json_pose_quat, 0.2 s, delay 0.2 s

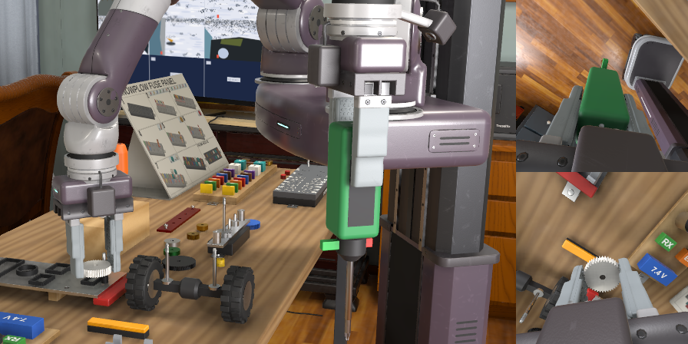R 429 128 116, 0 1 -100, 97 26 0, 40. L 197 461 314, 0 0 -100, 0 -100 0, 46. Base. Camera 463 1095 461, -25 -94 -22, -97 25 2
{"right": {"position": [0.429, 0.128, 0.116], "rotation": [0.003, -0.610, -0.793, -0.001], "gripper": 0.040}, "left": {"position": [0.197, 0.461, 0.314], "rotation": [0.000, 1.000, 0.002, -0.001], "gripper": 0.046}, "base": [0.000, 0.000, 0.000]}

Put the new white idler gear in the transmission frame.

{"right": {"position": [0.429, 0.129, 0.116], "gripper": 0.030}, "left": {"position": [0.197, 0.461, 0.315], "gripper": 0.036}, "base": [-0.011, -0.017, -0.065]}
